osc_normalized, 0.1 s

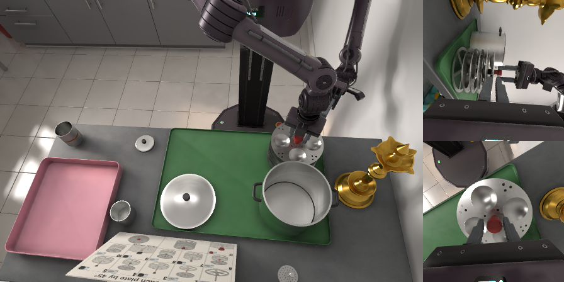R 409 144 163, 0 0 -100, 39 92 0, 40. L 284 251 131, 90 -44 0, 0 0 100, 8. Base. Camera 890 -46 996, -47 -11 -88, -10 99 -7

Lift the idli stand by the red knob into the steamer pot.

[0.003, 0.000, 0.000, 0.000, 0.000, 0.000, 1.00, 0.000, 0.000, 0.000, 0.000, 0.000, 0.000, 0.83, 0.000, 0.000, 0.000]
